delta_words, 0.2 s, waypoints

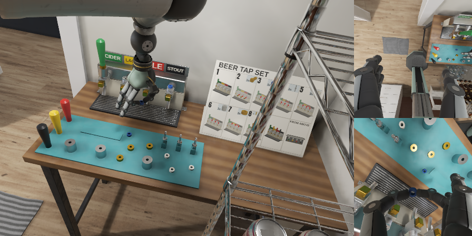R -63 532 666, -1 100 -1, -82 -1 -57, 12, tips 0 -16 129, 23 84 143, 0 14 130, -23 80 145. L -572 128 759, 0 100 0, 98 0 -17, 126, tips 0 76 145, 23 -74 147, 0 -74 147, -23 -74 147. Base. Camera 671, 8 66 75, 99 -12 0

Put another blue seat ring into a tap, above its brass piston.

R right 2 up 29 away 43 tipaway 0 close 12t500504498i500499500m500494497r500500500 L away 1 tipaway 0 B500500500
